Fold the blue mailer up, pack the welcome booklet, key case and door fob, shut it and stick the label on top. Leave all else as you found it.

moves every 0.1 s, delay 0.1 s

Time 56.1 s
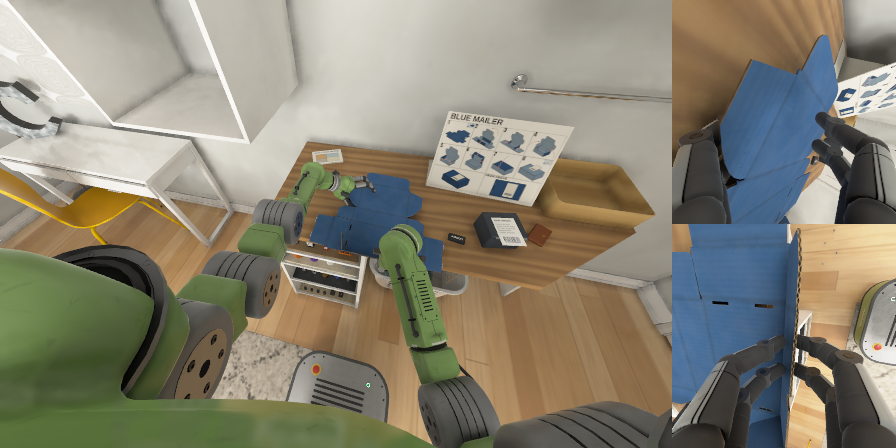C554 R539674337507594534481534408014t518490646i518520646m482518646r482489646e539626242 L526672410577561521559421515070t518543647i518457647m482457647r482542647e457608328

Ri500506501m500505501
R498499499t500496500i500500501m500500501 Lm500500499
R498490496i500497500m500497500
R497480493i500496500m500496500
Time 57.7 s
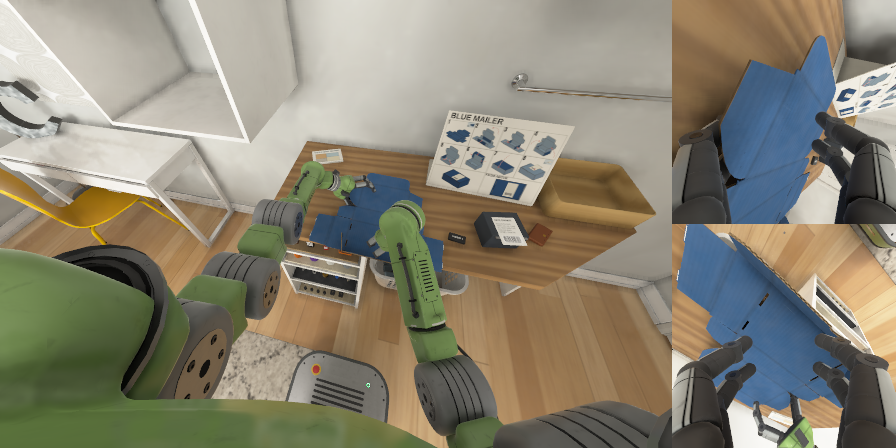C554 R539659347508592538407520470069t518457646i518543647m482543647r482457647e538621251 L526672410577561521559421515070t518543647i518457647m482457647r482542647e457608328

R498500516503529511500
R499501516503529511500
R500507515503525510500
R500515514503520508500
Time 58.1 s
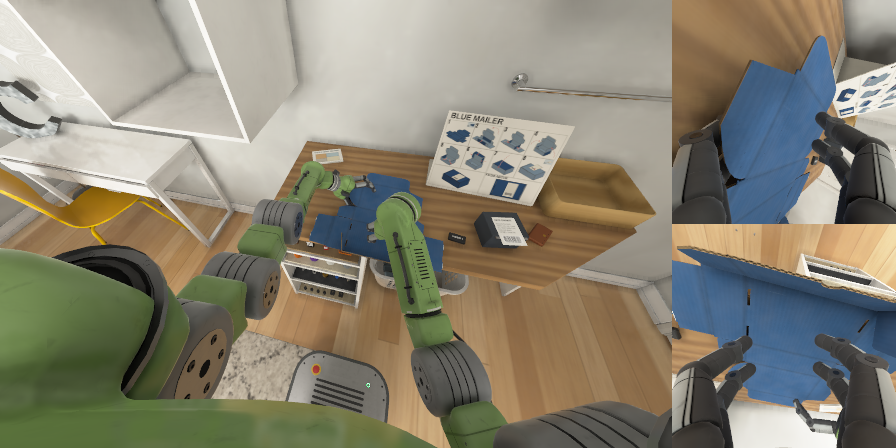C554 R539660353509592539401504512069t518457646i518543647m482543647r482457647e537619257 L526672410577561521559421515070t518543647i518457647m482457647r482542647e457608328

R501521510502512504500
R502525507 Lm500501499
R501527505
R501526504
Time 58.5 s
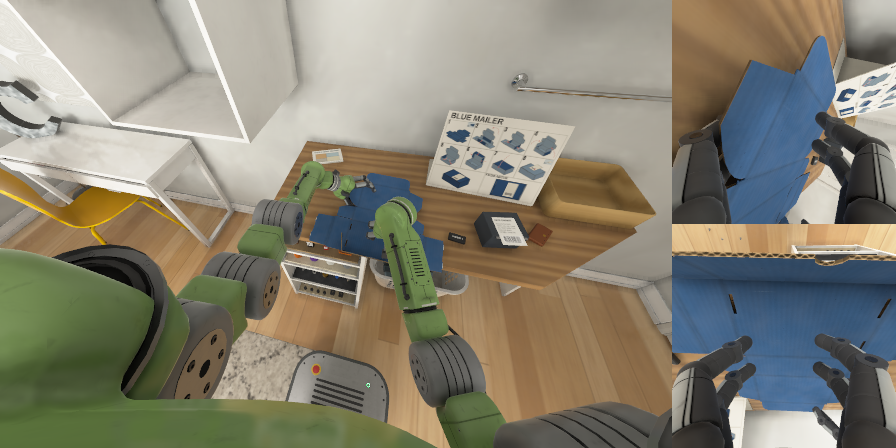C554 R540669357510591539403501523069t518457646i518543647m482543647r482457647e537622258 L526672410577561521559421515070t518543647i518457647m482458646r482542647e457608328

R500521503
R500517502
R499516500
R498516500
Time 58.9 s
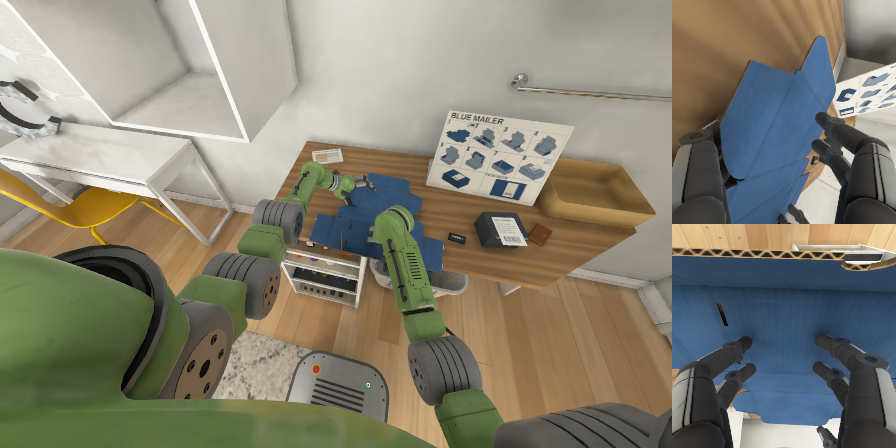C554 R541677358510591540403500523069t518457646i518543647m482543647r482457647e537625258 L526672410577561521559421515070t518543647i518457647m482458646r482542647e457608328

R498517500 Lm500500501
R499520499 Lm500500501
R499520499i500502501
Ri500503502
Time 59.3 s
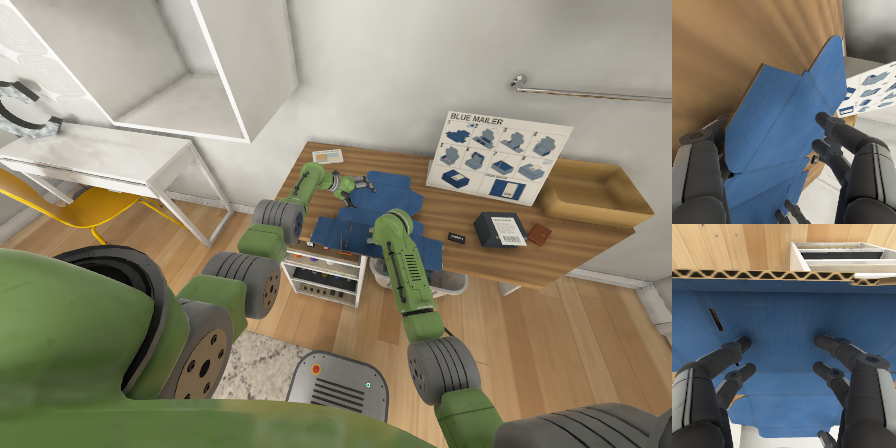C554 R541678359509591541403500523069t518456646i518541645m482543647r482457647e538625260 L526672411577560521559420515070t518543647i518457647m482454647r482542647e458608329

hold
Rt501501501i500504502 Lm500504500
L501501503501501501500m500505500
Ri500505503 L504498499508506503500
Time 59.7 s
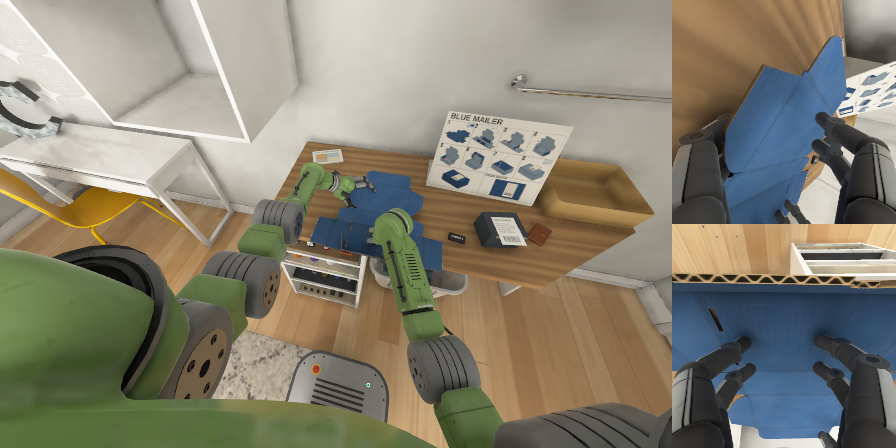C554 R541678359509591540403500523069t518457646i518541645m482543647r482457647e538625260 L526672411577560521559420513070t518543647i518457647m482454647r482542647e458608329

L508495496516512505500m500506500
Re508506489 L511494494520515506500e518514480
Rt500502501i500506502 L510494493520515506500m500507500
Ri500507502 L505493490519515506500m500507500
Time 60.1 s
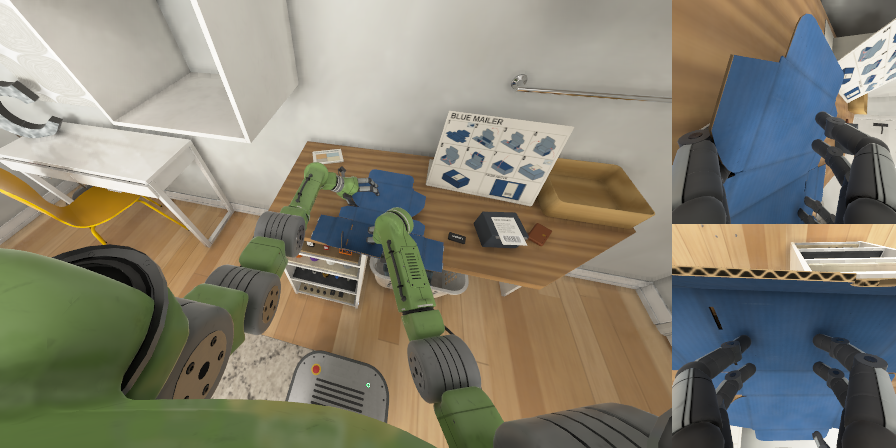C554 R541678360509591541403499524069t519456646i518540646m482543647r482457647e538625260 L530669407577560523564426480070t518543647i518456647m482455646r482542647e459615322

Ri500508502 L500492487518516506500
L497492485517516506500m500507500
Ri500508502 L496493485517517506500i500504500
Rt499503501i500509502 L495495485517517505500
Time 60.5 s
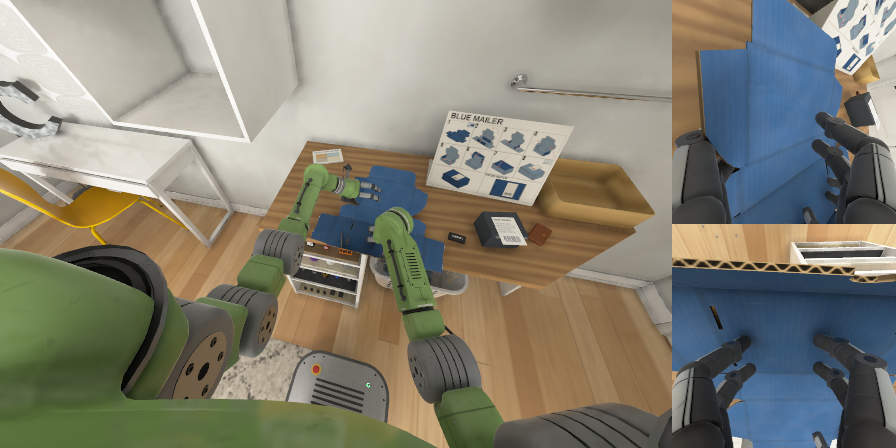C554 R541677360509591541403499524069t519456647i518541646m482543647r482457647e538625260 L529665401577560522561442447074t518543647i518453646m482458647r482542647e457620314

L494497485517518505500i500507500
Ri500510502 L494498484516518505500m500504500
L494498484516518505500i500510501
Ri500511502 L493499485514519504500i500512501
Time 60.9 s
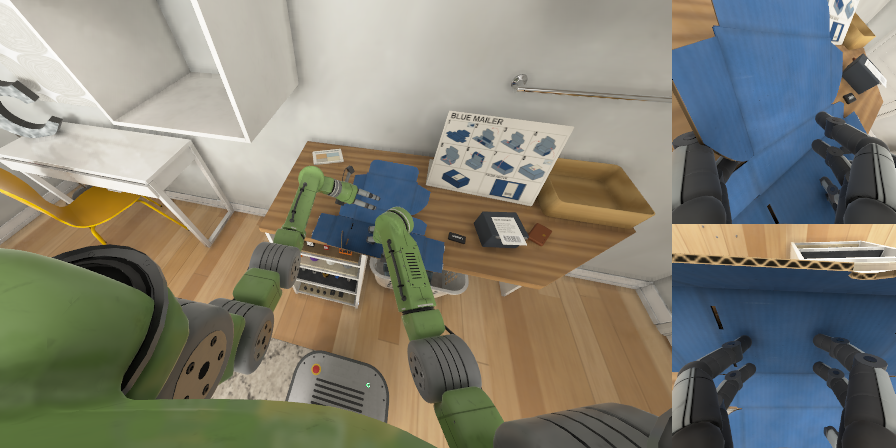C554 R541677359509591540403499524068t518457647i518541647m482543647r482457647e538625260 L527663394578560519548462421076t518543647i518451646m482458647r482542647e455625308

L492500486512520504500i500513500
Ri500512501 L491500486512520504500i500512500m500504499
L490500485512520503500i500509500m500503499
Rt500502500i500512501 L488501482511522502500i500506500
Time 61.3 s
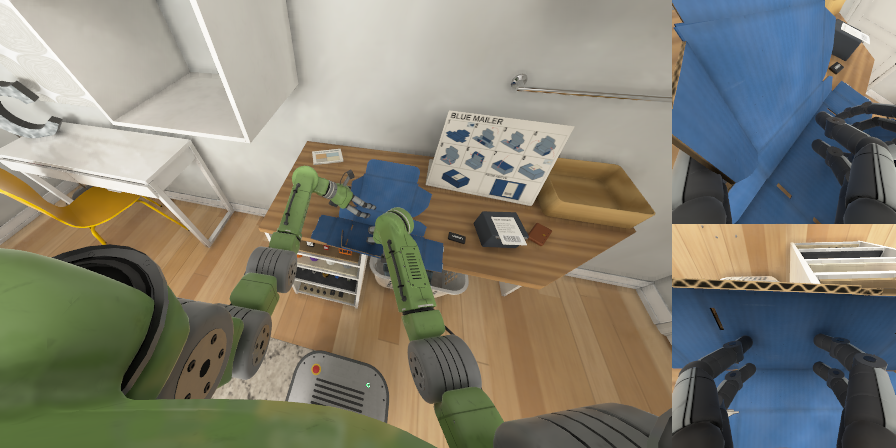C554 R541678359509591540403499524068t518458647i518542647m482543647r482457647e538625260 L523662387579561509525481405066t518543647i518460647m482459647r482542647e453626307

L485501479509523502500i500504500
Ri500512501 L486500478502519502500i500502500m500502500
Rt500501500 L488499479496513502500i500501500
L489500481494508501500i500499500m500503500
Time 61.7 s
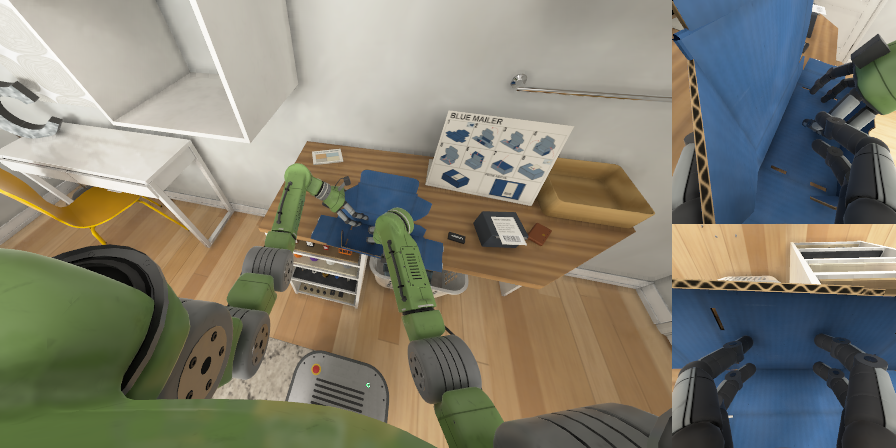C554 R541678360509591541403499524068t518458647i518542647m482543647r482457647e538625260 L518660377578562492499488401063t518543647i518463647m482456647r482542647e451624308

Ri500512501 L490502481495505501500i500496500
L492504481i500494500
Ri500513500 L493505483m500508500
Rt501500500 L494506486m500511499
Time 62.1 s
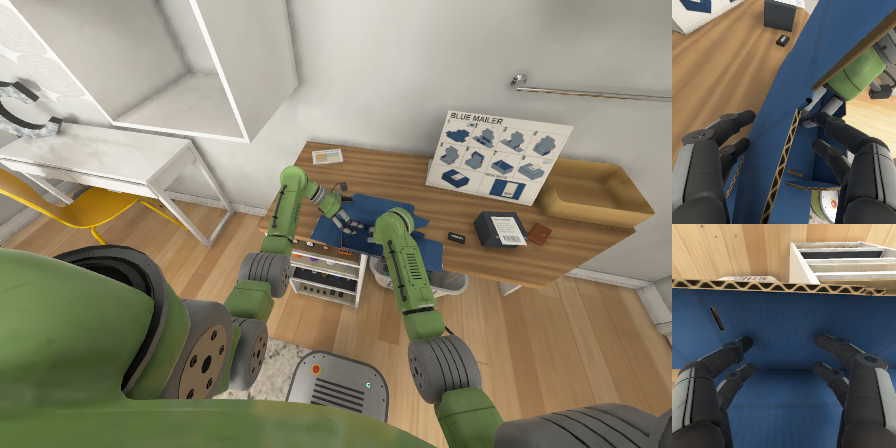C554 R541678359509591541403499523068t518458647i518542647m482543647r482457647e538625260 L515661368577562486495485401068t518543647i518458647m482450647r482542647e450626303

L496506490m500513499
L498505495m500515499
Rt501499501i500513501 L499503500m500517499
L501500510m500519499
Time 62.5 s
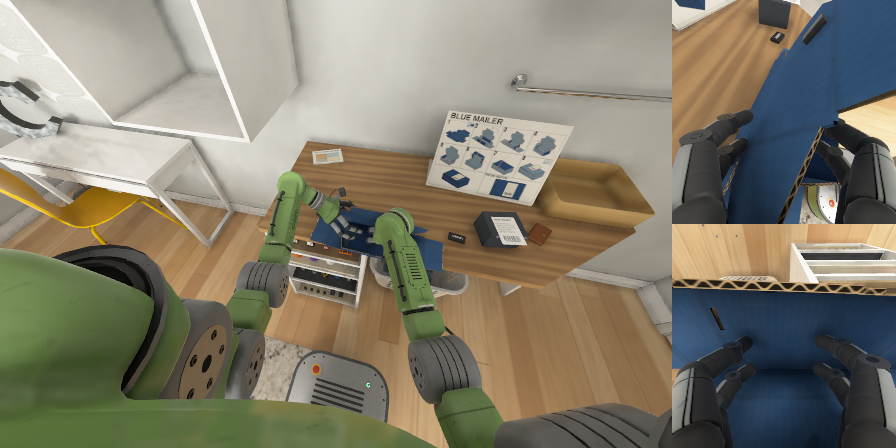C554 R541678359509591540403499522068t518458646i518543646m482543647r482457647e538625260 L514661366577562486495485401069t518543647i518457647m482450646r482542647e450627300

L504497520m500520499
L506499525499498500500m500518499
Rt501498501 L508502527501496500500
Ri500514502 L509506527504493500500
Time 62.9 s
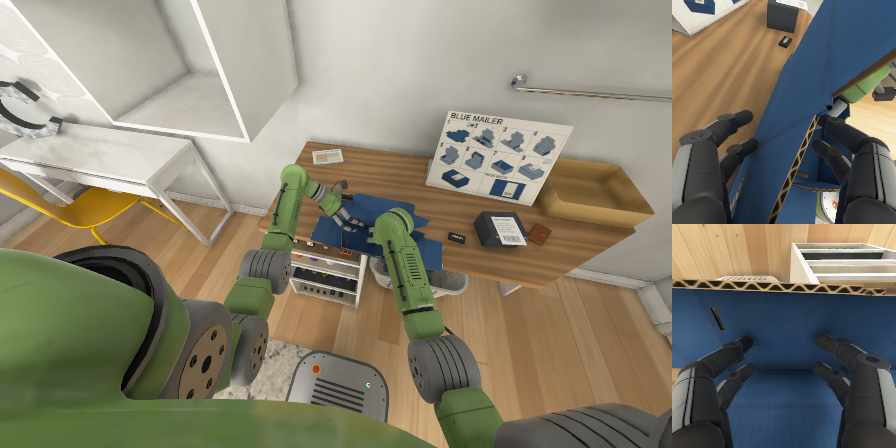C554 R541678359509591540403500523068t518458647i518542646m482543647r482457647e538625260 L517660375578562489497485401069t518543647i518457647m482466645r482542647e451624308

L511508527505489499500m500504500
Rt501498500 L514507528497480499500m500499501
Rt501498500 L516505529488472499500m500492501
R498519498 L514504525485473498500m500489501
